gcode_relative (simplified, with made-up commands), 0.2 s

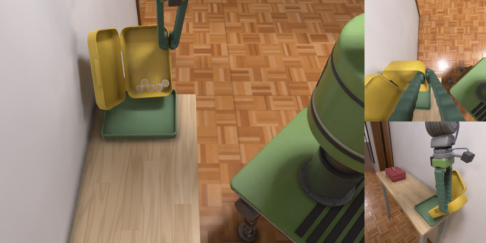R 585 254 990, 21 -8 -97, -58 -81 -5, 2. Camera 9 771 1630, 43 -42 -80, -71 -71 0

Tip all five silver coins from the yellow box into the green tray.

G91 G1 X-12.7 Y13.5 Z3.0 A-6.6 B-3.4 C0.6 S0.0
